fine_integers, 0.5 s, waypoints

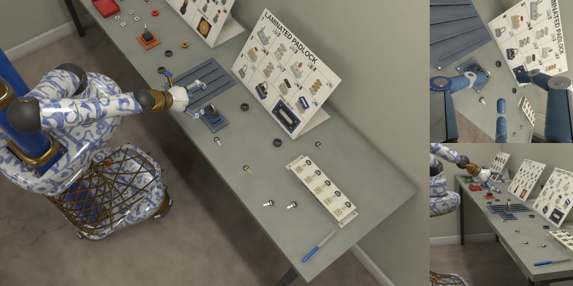R 319 -354 179, 79 -23 -57, 5 -90 43, 58, tips 0 -37 139, 32 18 138, -32 19 138. Base. Camera -271 -900 1285, 38 31 -87, 62 -78 0
31908,-35410,17937,24688,3414,11879,5804,0,-3694,13867,3213,1804,13834,-3228,1863,13829,0,0,0

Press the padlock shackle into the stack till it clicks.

done
